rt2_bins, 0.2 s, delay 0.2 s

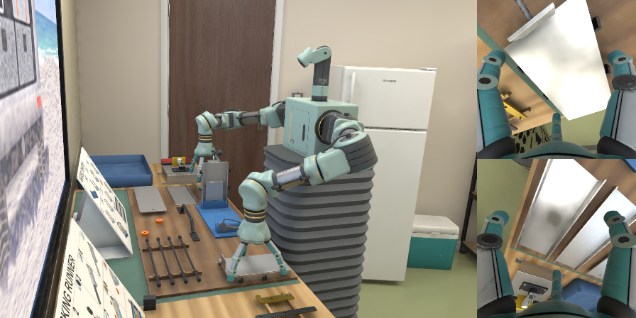R 394 -317 103, 0 0 -100, 100 1 0, 142, tips 0 -85 145, 73 42 145, -73 43 145. L 431 420 32, -1 0 -100, -2 -100 0, 142, tips 0 89 143, 77 -44 143, -77 -45 143. Base. Camera 831 1426 611, -31 -92 -23, -95 31 4

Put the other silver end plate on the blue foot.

0 128 128 128 128 128 128 0 128 128 128 128 128 128 128 128 128 128 128 128 128 128 128 0 128 125 129 125 130 129 132 130 130 128 128 128
